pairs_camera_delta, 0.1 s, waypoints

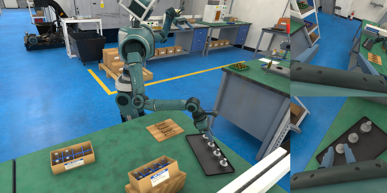R 348 210 951, 53 81 25, -32 46 -83, 30. L 328 -523 1392, 60 75 -28, -72 36 -59, 110. Base. Camera 726, 4 -86 -51

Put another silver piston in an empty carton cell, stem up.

R: position x=+5 y=+16 z=+4 rotation rx=+0.0 ry=+0.1 rz=-0.1 | L: position x=+0 y=+0 z=+0 | base forward=+0 left=+0 turn_left=+0.0
